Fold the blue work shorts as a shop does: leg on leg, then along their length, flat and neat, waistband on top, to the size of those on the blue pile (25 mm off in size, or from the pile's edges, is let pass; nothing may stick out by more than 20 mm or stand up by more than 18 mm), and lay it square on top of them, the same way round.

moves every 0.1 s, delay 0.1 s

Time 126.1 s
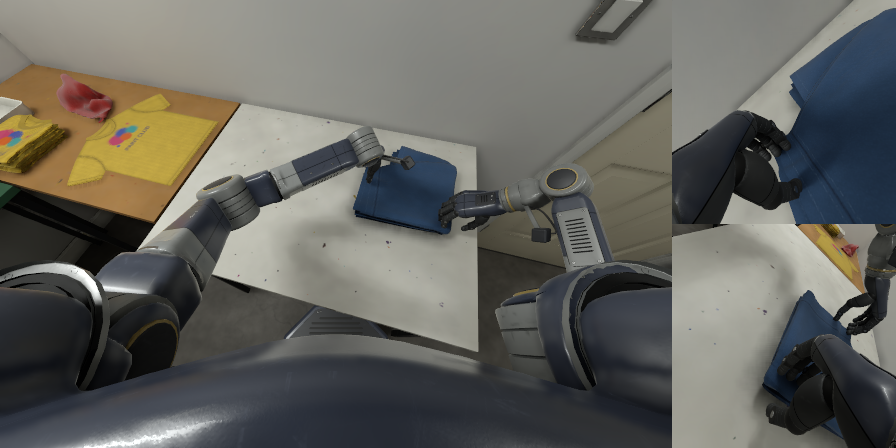C563 R583644321500600500404500527038t515520624i521573625m504574626r487573622l473575610e610606242 L529645367500600500465500406038t515479625i522426626m504426625r488426621l472424609e447599311 E500563

R499503499 L499503499
hold
Rm499500500 Li499501500
Lt500501500
hold
R500501499 L499501500t499501500
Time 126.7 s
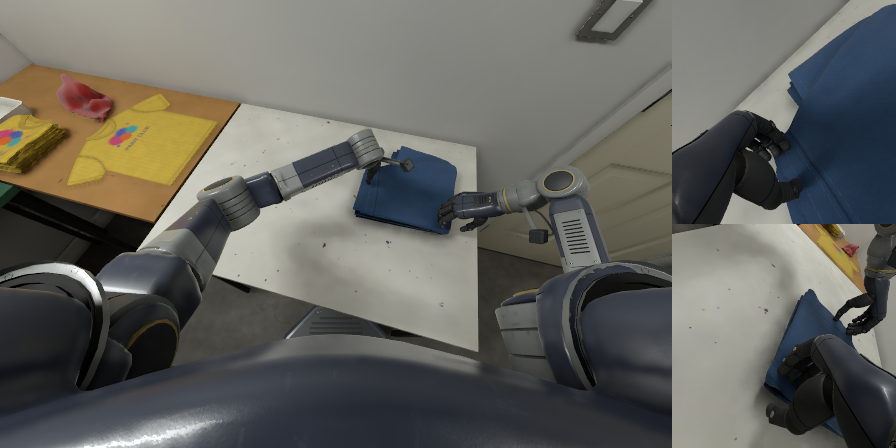C563 R583645321500600500404500527038t515520624i521573625m504573625r487573622l473575610e610606242 L529646367500600500465500406038t515479625i521427626m504426625r488426621l472424609e447599311 E500563

R500502499 L499502500
R499502499 L499503499
R499502499 Lm501500501
Rm501500500 L499503499
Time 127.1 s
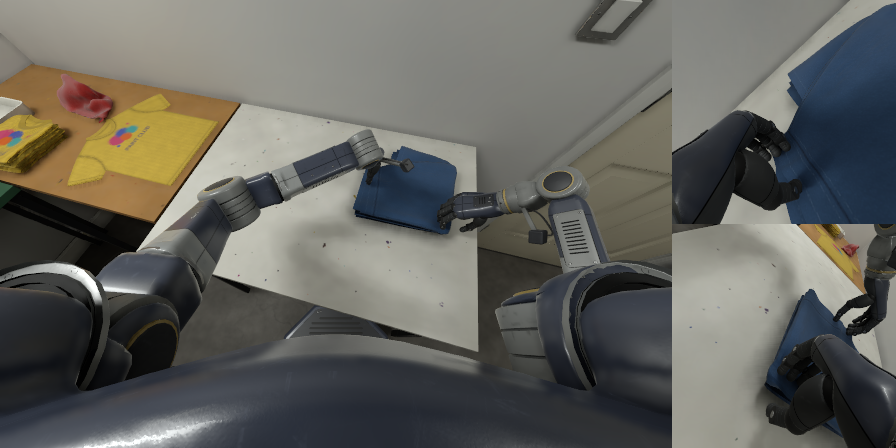C563 R583646321500600500404500527038t515520624i521573625m504573625r487573622l473575610e610607242 L529647368500600500465500406038t515480625i521427626m504427625r488426621l472424609e447599311 E500563

R500502500 L499504499i501500500
R500503500
L499504498500500500500
L499505498
R500503499
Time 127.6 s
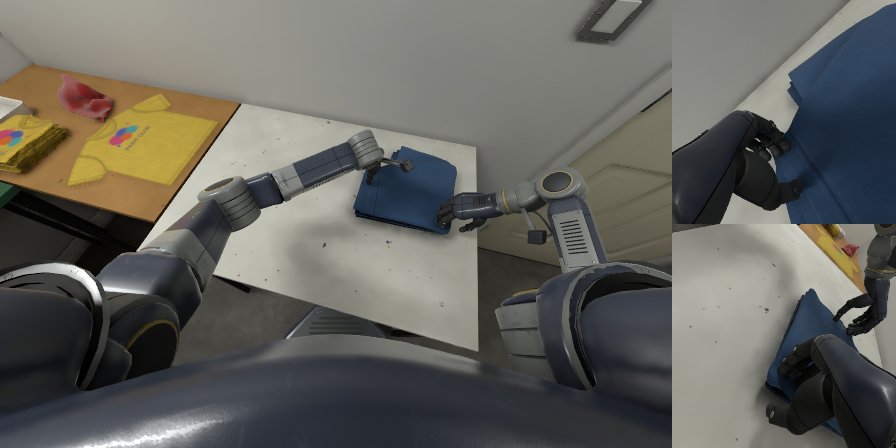C563 R584646321500600500404500527038t515520624i521573625m504573625r487573622l473575610e610607242 L529647368500600501465501406038t515480625i521427625m504427625r488426621l472424609e447600311 E500563

Rr501501500 Li500499499
Lm500499500
Rm499501500 Lt500500499i500499500
Ri501501500
hold
R500503500 Lt500497500m499500500r500505500l500505500
Rr499500500 L499505499t500493500i500502500m500502500
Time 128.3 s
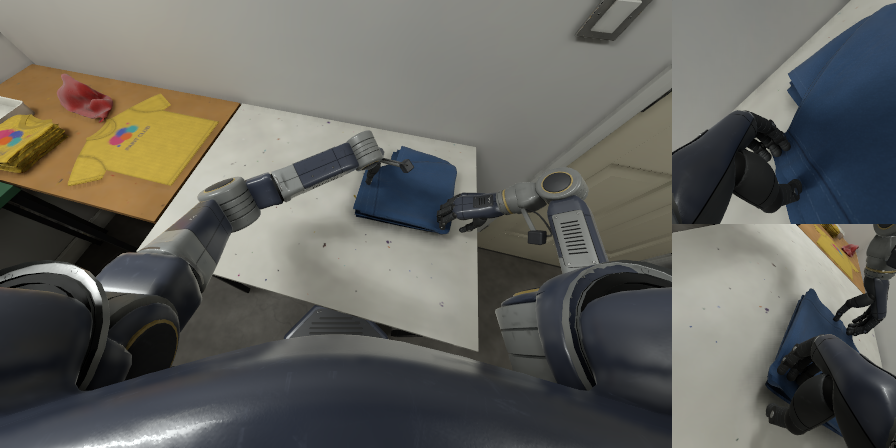C563 R584646321500600501404500527038t515520624i521573625m504573625r488574622l473575610e610607242 L529647368500600501465501406038t515480623i521427625m504427625r488426621l472425609e447600311 E500563

Rm500501501 Lt501488499i500504500m500503500
hold
Lt501493499r500502500l500502500
Ri499500501 Lt500497500m500502500r500503500l500503500
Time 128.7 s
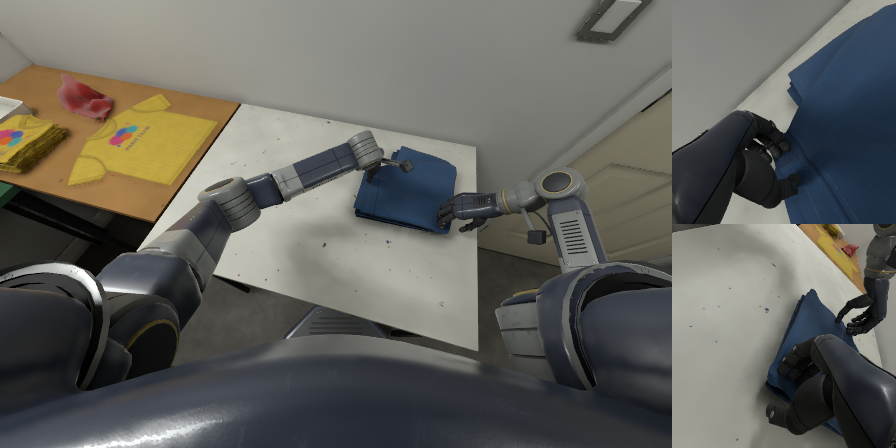C563 R584646321500600501404500527038t515520624i522573625m504573625r487574622l473575610e610607243 L529647368500600501465501406029t516473623i521429625m504429625r488431621l472429609e447600311 E500563

R500503499 Lt500499500
Lt500501500i500501500
Rm501501501 Lr500501500l500501500
R500501500 L498502498t500502500
R500498500 L498498498t500502501
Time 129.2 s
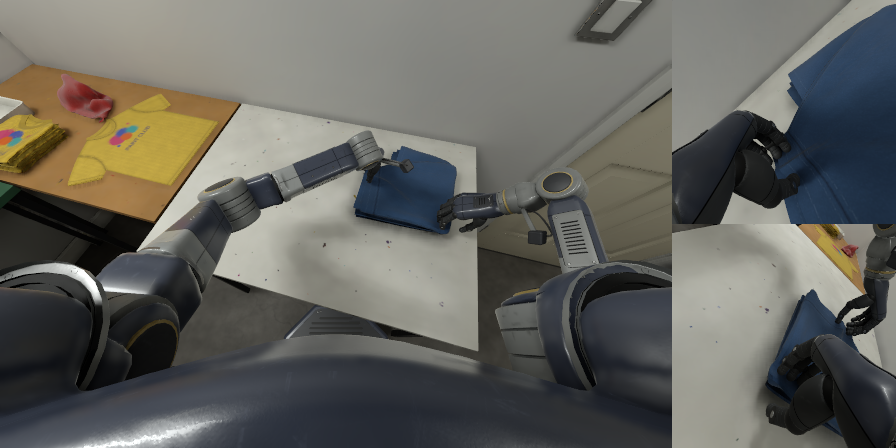C563 R584646321500600501404499527038t515520624i521573626m504573625r487574622l473575610e610607242 L529647368500600501465501406029t515473623i521429625m504430625r488434621l472432609e447600311 E500563

R500494500 L498494498
R499491499i500500499m500501500 L498490497
R499489499 L498488497r500501500
R500488499500500499500m499500500 L498488497499500500500l500501500
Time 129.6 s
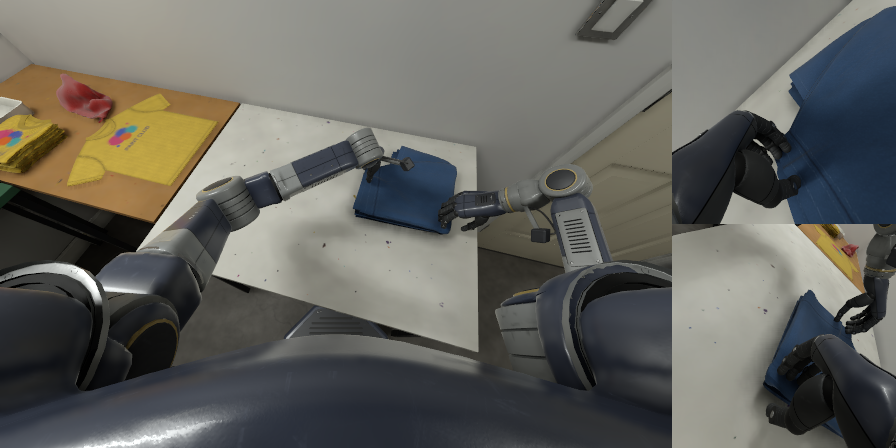C563 R583644320500600500404500527039t515520624i521573626m505574626r487574622l473575610e610606242 L529645367500600500465500406030t515475624i521430625m504430625r488434621l472432609e446599311 E500563

R500488500 L499489496t500505500i500497500m500496500r500492500l500492500
R501489500 L499490494500499500500r500491500
R503489501m500499499 L497491489
R505490503 L495492482500499500500t500501500
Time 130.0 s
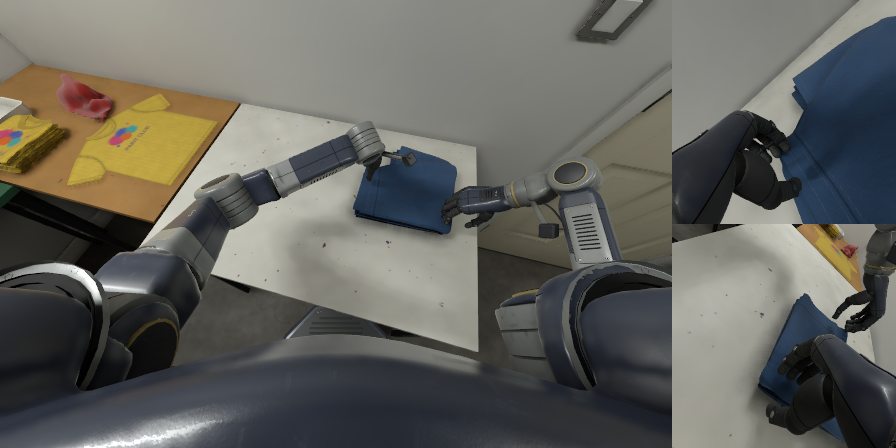C563 R584639321501600500404501527039t515520624i521574625m504574626r487574622l473575610e612604243 L528640366500600499466499406036t515479624i521428625m504428625r488429621l472426610e446598311 E500563

R507491506 L494493475500499500500
R509491507 L493494470500498500500e490505496
R509492508 L493496468
R509493508 L493498468500499500500
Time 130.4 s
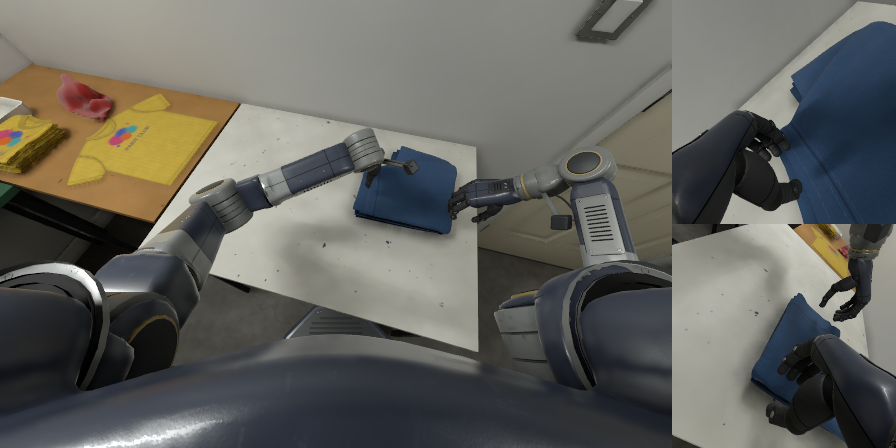C563 R588635323501600500404501527038t515520624i521574625m504573625r487574622l473575610e614602246 L526637356500600500468500405038t515480624i521427625m504427625r488426621l472425609e442600310 E500563

R509493508500501501500 L492500468500498500500
R509494509501501503500 L492501467499498501500
R509495509501501503500 L493503468499498501500e496508493
R508496508501502503500 L494505471500498500500e496508493
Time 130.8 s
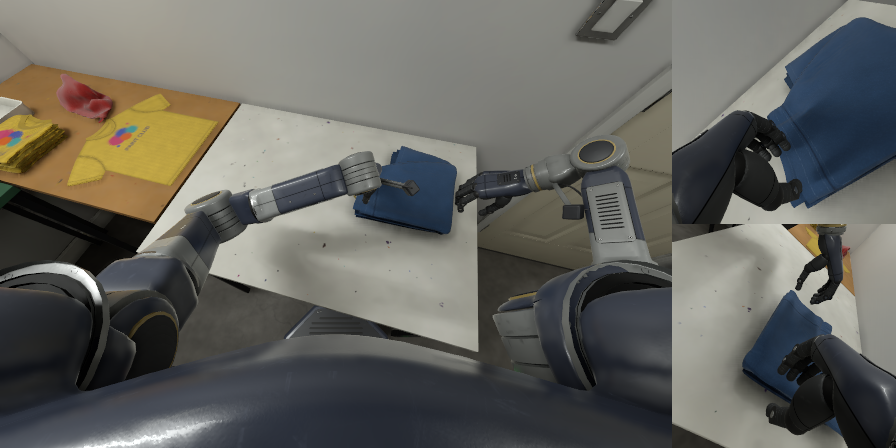C563 R592633328499600500404499528038t515520624i521574625m504573625r487574622l473575610e615599250 L523637342500600500470500405038t515480624i521427625m504427625r488426621l472425609e439605306 E500563

R507497508501502502500 L495506477500498500500e498508493
R506497507501501502500 L496506484499498500500e500506495
R505497506501501502500 L498506491
R505498505501502503500 L499508495
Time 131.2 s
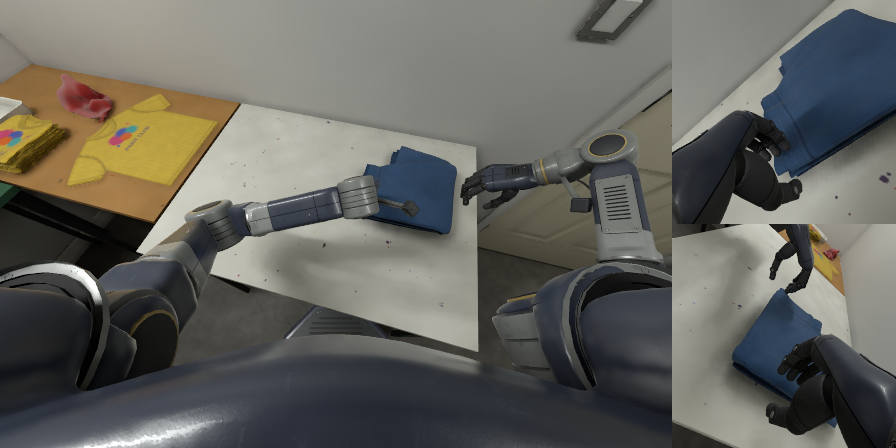C563 R595631332494600502405494529038t515520624i521574625m504573625r487574622l473575610e616598253 L521639332500600499473499404038t515480624i521427625m504427625r488426621l472425609e437609303 E500563

R504498504 L499509497
R503498503501501502500 L499509499
R502498502501501502500 L499508499
R501499501500501502500e501497502 L499509499
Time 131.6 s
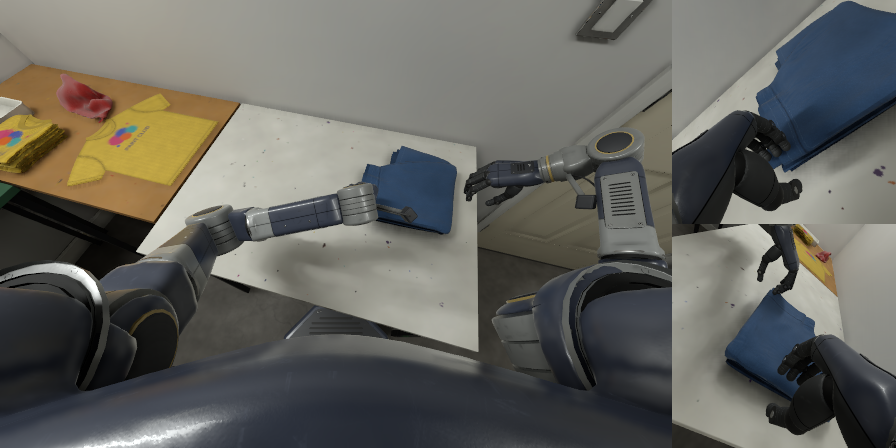C563 R597631334491600503406490531038t515520624i521574625m504573625r487574622l473575610e616597254 L521643331500600499473499404038t515480624i521427625m504427625r488426621l472425609e437610301 E500563

R501499501500501502500 L499508499
R501499501 L500507499
R500499500501501501500
R500499500 Lm500500501
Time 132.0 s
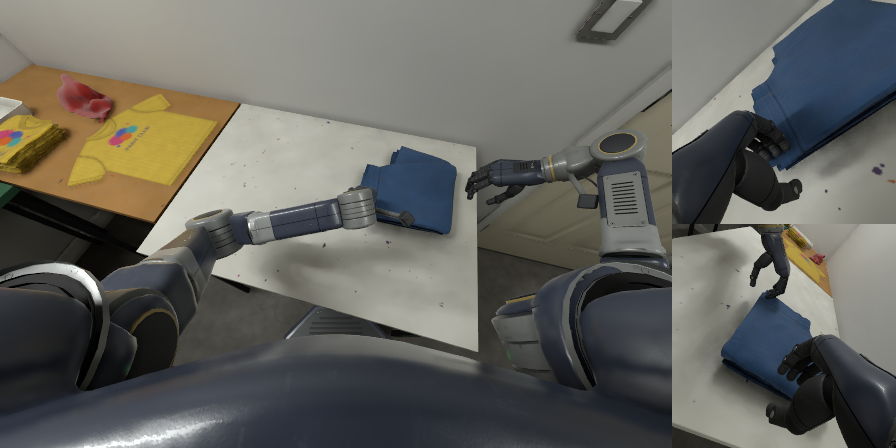C563 R598631335488599503406488533038t515520624i521574625m504573625r487574622l473575610e616597255 L521647331500600499473499404038t515480624i521427625m504427624r488426621l472425609e437612300 E500563

R500500500500500500500 L499501499
Li500499501m500499501
R499499499
L499502498m500498501
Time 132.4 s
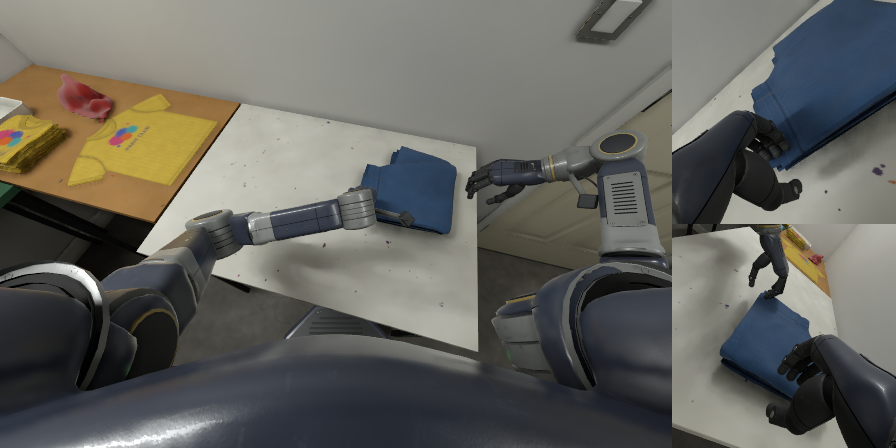C563 R599631335487599504406487533038t515520624i521574625m504573625r487574622l473575610e616597255 L521647331500600499473499404037t515480624i521427625m504428625r488426621l472425609e437612300 E500563

hold
L499503499
Lm500498501
hold
L499504499
Li501498500
L499503498
Lm500497502
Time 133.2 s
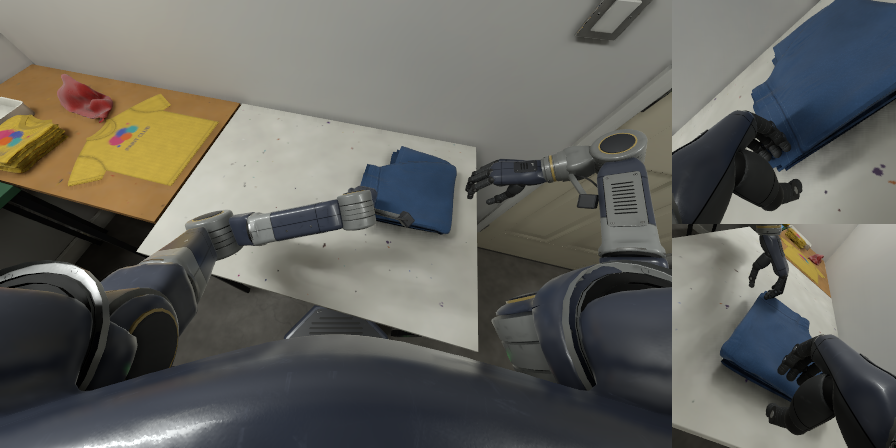C563 R599631335487599504406487533038t515520624i521574625m504573625r487574622l473575610e616597255 L521647331500600500473500404037t515480624i521427625m504427625r488426621l472425609e436612300 E500563

Li500498500
L499504499
Li500498500
Lm500496501
L499503498
Li500497501
Lm500496502
L499504499
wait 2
L499498499500500500500
L500495499499500501500
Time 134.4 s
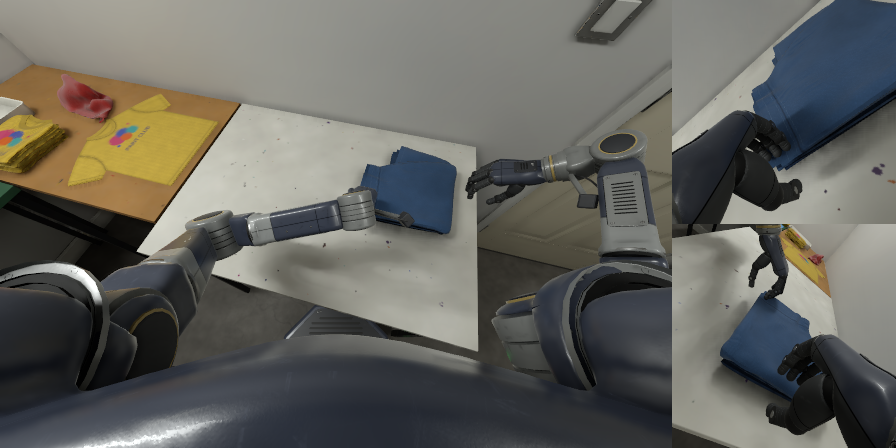C563 R599631335487599504406487533038t515520624i521574625m504573625r487574622l473575610e616597255 L521647331500600500473500404038t515480624i521427626m504427625r488426621l472425609e436612300 E500563

L500491500i500499500
L499487500i500501500
L498485499m500501499
L498486499i500502500m500503499
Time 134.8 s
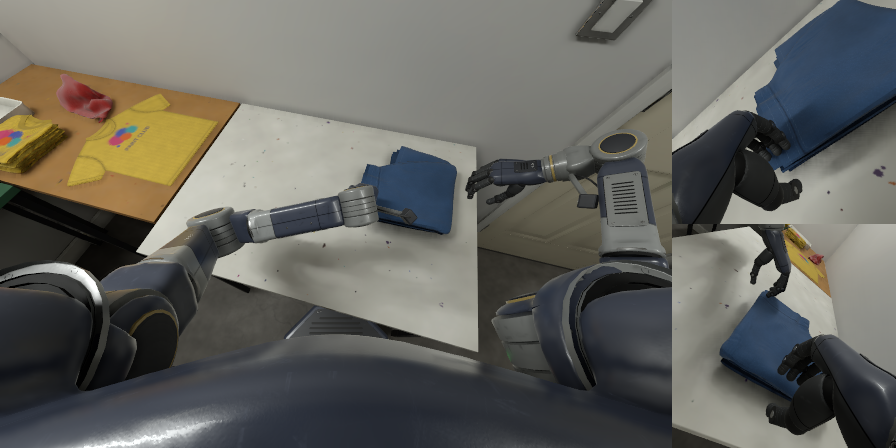C563 R598631335487599503406487533038t515520624i521574625m504573625r487574622l473575610e616597255 L521644331499600499473499404040t515480624i521425626m504424627r488426621l472425609e437611301 E500563

L498488500500503499500m500503499
L497490500501507499500
L494491501501510498500
L491493502500513497500e479496498
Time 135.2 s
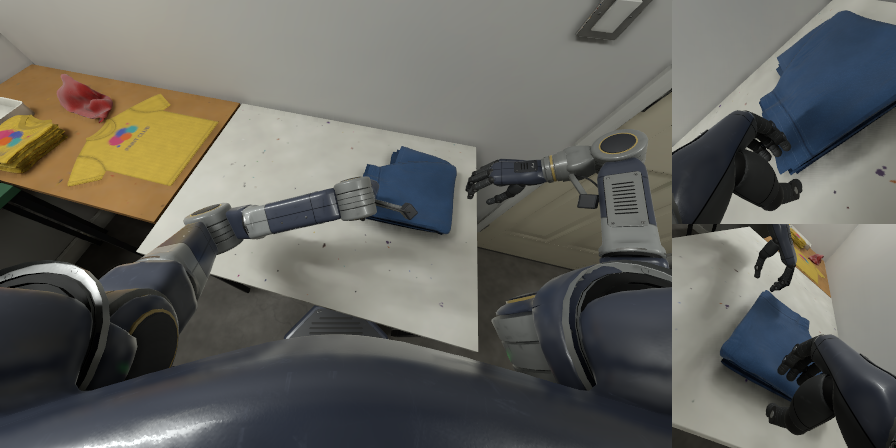C563 R598631335487599503407487533038t515520624i521574625m504573625r487574622l473575610e616597255 L521638331500600500468500405038t515480624i521427626m504427626r488426621l472425609e436609302 E500563

L488494502500515497500
L486494503500515497500
L484495504500515497500
L482496504500514498500
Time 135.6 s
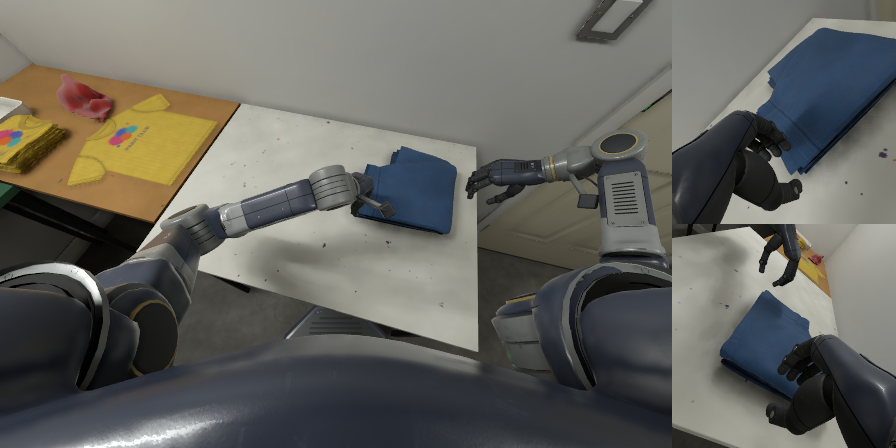C563 R598631335487599503407487533038t515520624i521574625m504573625r487574622l473575610e616597255 L516636333504600499449502414038t515480624i521427626m504427626r488426621l472425609e426608300 E500563

L481497504500513498500
L481497505500512498500
L482498504500511498500
L483499504500510498500e481494492
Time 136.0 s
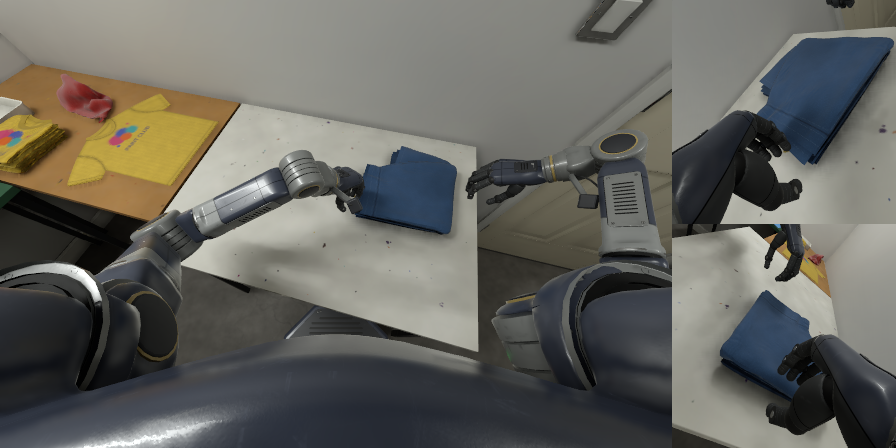C563 R599631335487599503407487533038t515520624i521574625m504573625r487574622l473575610e616597255 L509634335507600498433504426038t515480624i521427626m504427626r488426621l472425609e415607295 E500563

L485499503500508498500
L488499502500506499500
L493500501500504500500
hold
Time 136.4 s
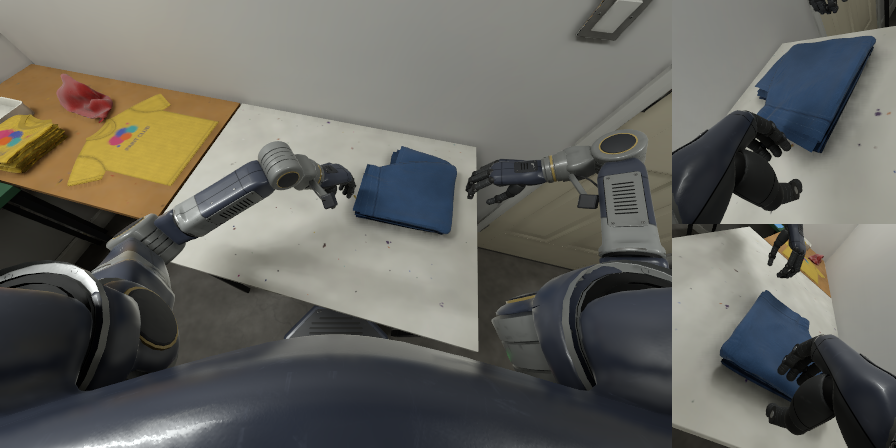C563 R599631335487599503406487533038t515520624i521574625m504573625r487574622l473575610e616597255 L503634337509600497424505435038t515480624i521427626m504427626r488426621l472425609e408605292 E500563

hold
hold
R499497495500501500500t500491500i500509500m500509500r500509500l500510500 L497498498500500499500t500508500i500492500m500492500r500492500l500493500
R499494492500502500500t500483500i500517500m500517500r500517500l500514499 L494498496500501499500t500516500i500484500m500484500r500486500l500485499
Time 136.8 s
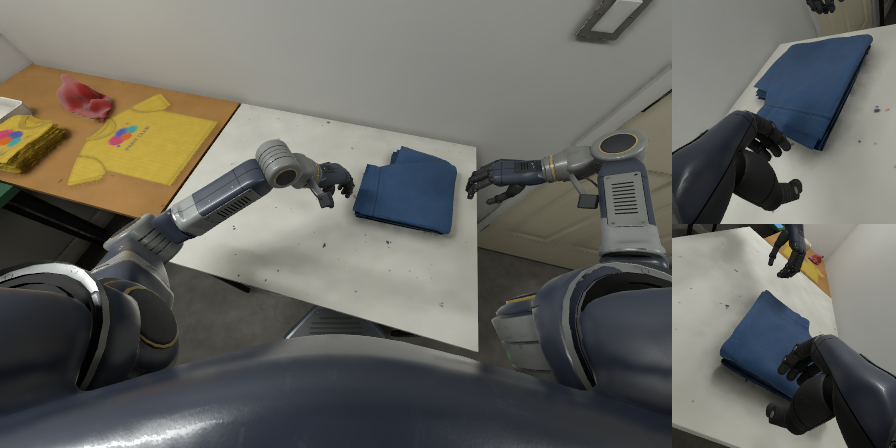C563 R599631335487599503407487533039t515520624i521574625m504574625r487574622l473576610e616597255 L502634337509600497423505436038t515480624i521427626m504426626r488426621l472424610e408605292 E500563

R499492490500503499500t500476500i500523500m500523500r501521500l500518496 L491498495500502499500t500523500i500477500m500479500r500480500l500481497
R499492488499503499500t500476499i500521500m500524501r500524500l500516495 L490498495500503499500t500521499i500479499m500475499r500475500l500482494
R500491486499503500500t500484498m500516500l500512495 L489498495500504499500t500517498i500486498l500488495
R499490485500504500500i500506499r500508499l500507497 L489497495501504499500i500492498l500493496
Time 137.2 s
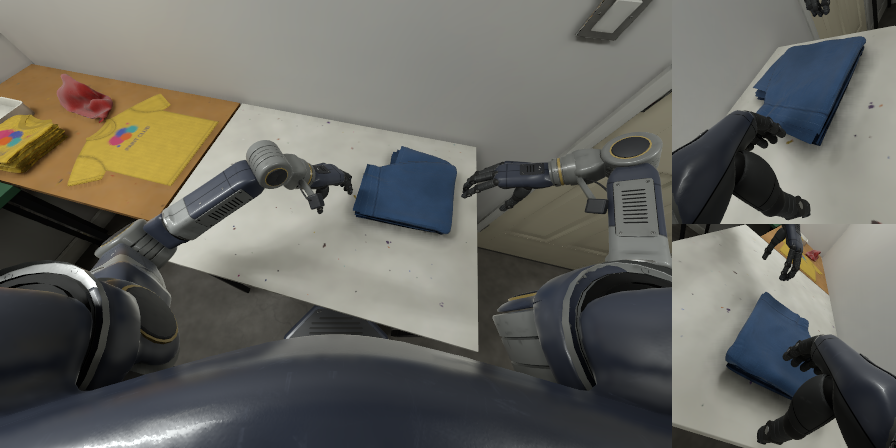C563 R599628330488599503408488537095t515492624i521602625m504602626r487602622l473598605e616598251 L499633335510599497421506439090t515505624i521400626m504399626r487398622l472402606e405605289 E500563

R498489484500504499500i500502499r500502499l499505497 L488497495501504499500l499494497
R498489483499504499500i500502499 L486497494500504499500r500499500
R497490482499505499500e500499484 L485497493500504499500i500499500
R495490482499505499500 L484497493500505499500
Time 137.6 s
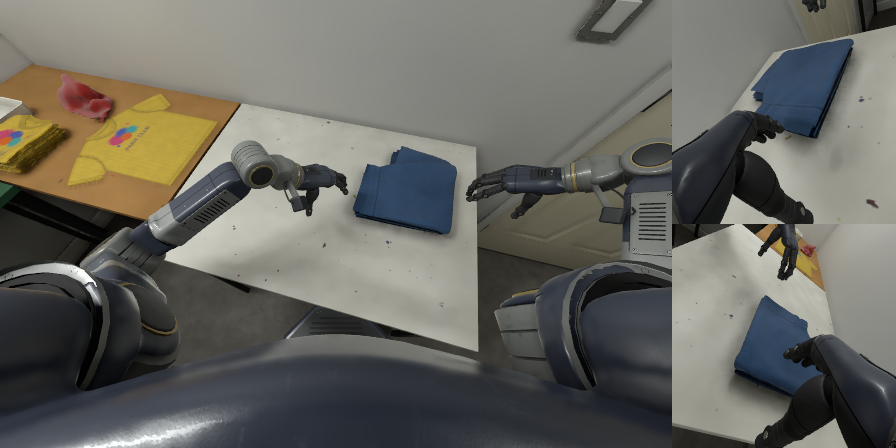C563 R599623324490599503411489543096t515488623i521602625m504606625r487607621l472602604e616599244 L493632333512599497417508444096t515512623i521395624m504394625r487393622l472396602e401605285 E500563

R494490481499506499500 L484497493500505499500e488496489
R494490480499506498500 L484497493500505499500e488495488
R494491480499506498500 L484496493500505499500
R493492481499506498500 L484496493501505499500
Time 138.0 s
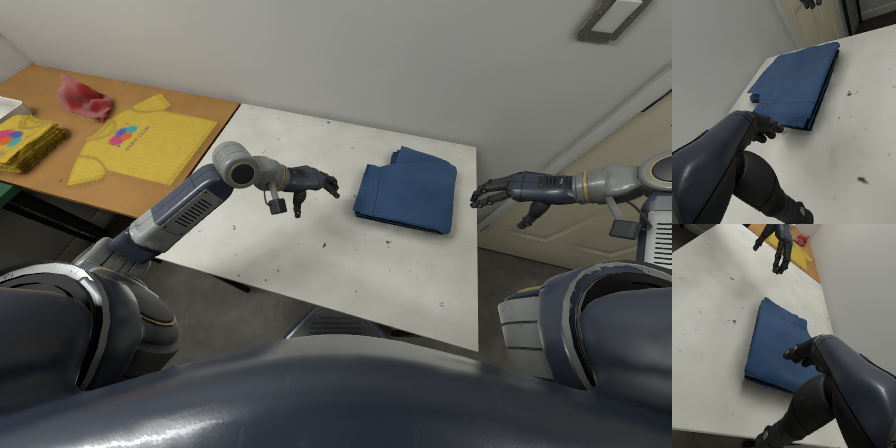C563 R596619316493600503415492551096t515488623i521602626m504606625r487607621l472602604e614600235 L487631331513599496414510451096t515512623i521394624m504394625r487393622l472395602e396604279 E500563

R493492481499506498500 L484497493501505498500
R493492481499506498500 L485497493500505498500
R493493482499506498500 L485497493500504499500
R493494483499506498500e492506489 L486497494500504499500
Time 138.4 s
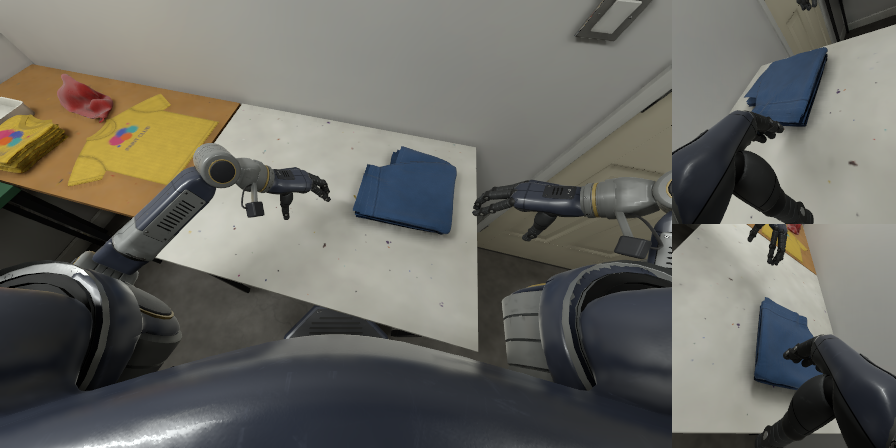C563 R594616308496600502420495559096t515488623i521602626m504606625r487607621l472602604e611601228 L480630328515599496410512457096t515512623i521394624m504394625r487393622l472395602e393604273 E500563

R493494484499505498500e487516498 L487497494500504499500
R493495486499505499500e483522505 L488498495500504499500
R493496488499504499500e484521507 L489498496500503500500
R494497488499503499500e487517507 L491498496500503500500
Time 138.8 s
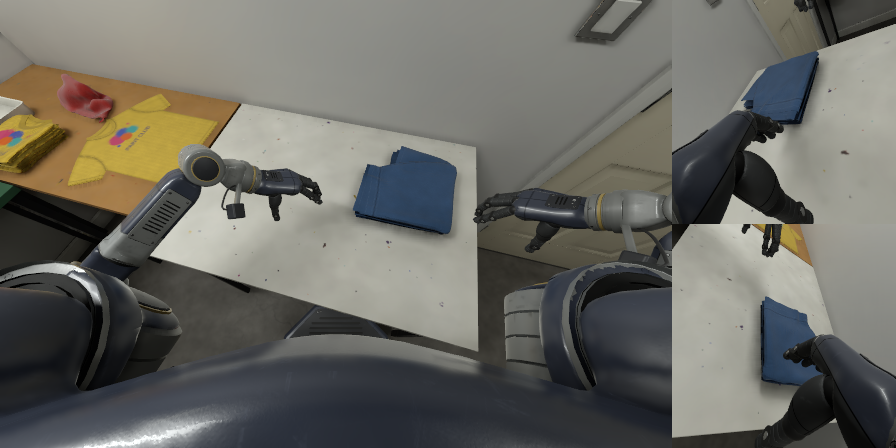C563 R591614301498600501425498566096t515488623i521602626m504606625r487607621l472602604e606608226 L475629326517598496408514463096t515512623i521394624m504394625r487393622l472395602e391604268 E500563

R494498490499503499500e489513505 L492498496
R495498492499503499500e491509504 L493498497500502499500
R497498495
hold
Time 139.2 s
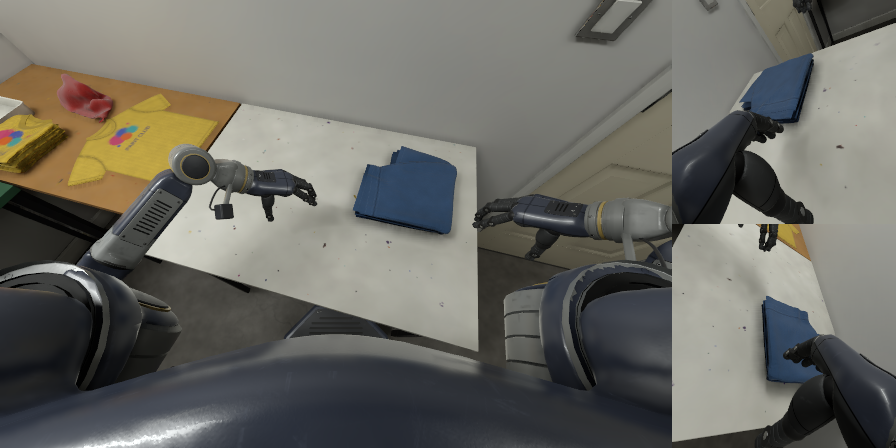C563 R589613298500600500428500569096t515488623i521602626m504606625r487607621l472602604e600614228 L472628325517598495407515466096t515512623i521394624m504394625r487393622l472395602e390604266 E500563

R500500499 L500500499
hold
hold
hold
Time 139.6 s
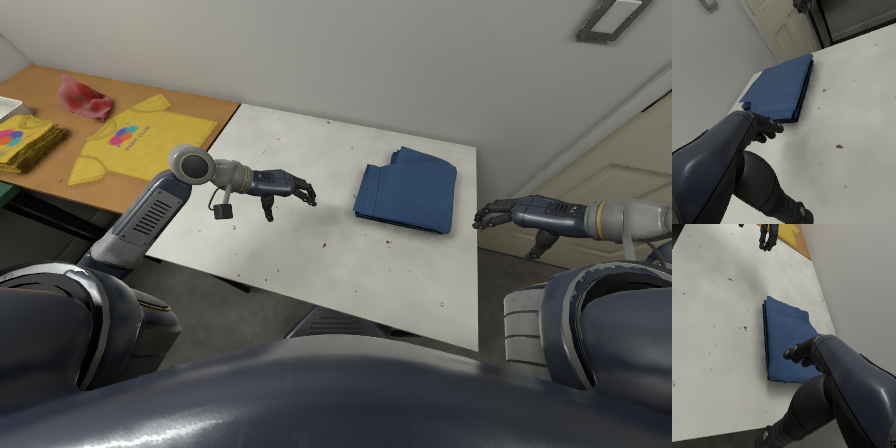C563 R589613297500600500428500569096t515488623i521602626m504606625r487607621l472602604e600614228 L472628325517598495407515466096t515512623i521394624m504394625r487393622l472395602e389604266 E500563

hold
hold
hold
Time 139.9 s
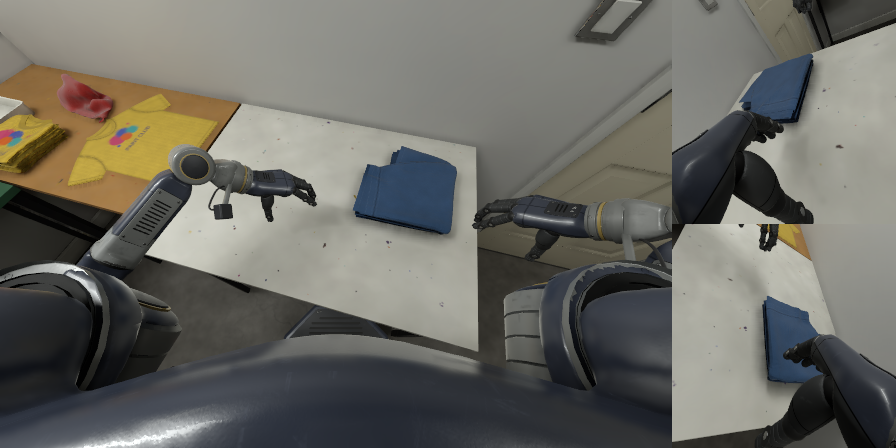C563 R589613297500600500428500569096t515488623i521602625m504606625r487607621l472602603e600614228 L472628325517598495407515466096t515512623i521394624m504394625r487393622l472395602e390604266 E500563

hold
hold
hold
hold
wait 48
done
